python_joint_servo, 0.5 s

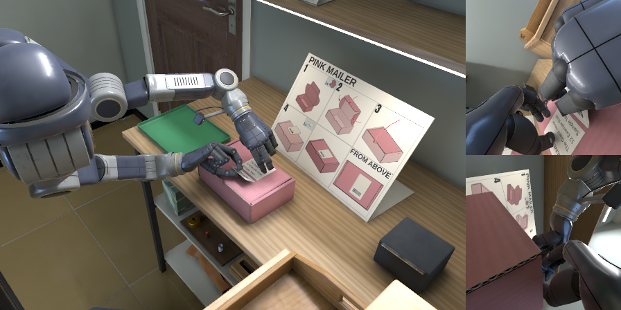R joints -79 43 97 41 8 76 -80, 508 -77 92, 45 -81 -38, 64 0 77, 4, tips 15 39 123, 23 57 125, 6 58 124, -10 42 56, -22 42 51. L joints -13 52 -12 30 66 -71 -113, 579 -106 92, 24 -36 -90, 37 89 -26, 24, tips 15 -27 124, 23 -66 125, 6 -66 125, -10 -40 66, -21 -39 60. Torso joints 661. Base. Camera 5 -684 789, 49 60 -63, 77 -63 -1
right.servo_j([-1.375, 0.756, 1.692, 0.717, 0.146, 1.333, -1.393])
right.gripper.move(0.004)
right.move_thumb(0.015, 0.039, 0.123)
right.move_index(0.023, 0.057, 0.125)
right.move_middle(0.006, 0.058, 0.124)
right.move_ring(-0.010, 0.042, 0.056)
right.move_little(-0.022, 0.042, 0.051)
left.servo_j([-0.223, 0.906, -0.209, 0.521, 1.152, -1.241, -1.971])
left.gripper.move(0.024)
left.move_thumb(0.015, -0.027, 0.124)
left.move_index(0.023, -0.066, 0.125)
left.move_middle(0.006, -0.066, 0.125)
left.move_ring(-0.010, -0.040, 0.066)
left.move_little(-0.021, -0.039, 0.060)
torso.move(0.661)
base.move(0.000, 0.000, 0.000)

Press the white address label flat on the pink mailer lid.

right.servo_j([-1.375, 0.755, 1.693, 0.718, 0.146, 1.331, -1.393])
right.gripper.move(0.018)
right.move_thumb(0.015, 0.029, 0.124)
right.move_index(0.023, 0.062, 0.125)
right.move_middle(0.006, 0.061, 0.125)
right.move_ring(-0.010, 0.040, 0.063)
right.move_little(-0.021, 0.039, 0.057)
left.servo_j([-0.224, 0.908, -0.206, 0.499, 1.155, -1.239, -1.985])
left.gripper.move(0.030)
left.move_thumb(0.019, -0.021, 0.125)
left.move_index(0.023, -0.067, 0.126)
left.move_ring(-0.010, -0.040, 0.065)
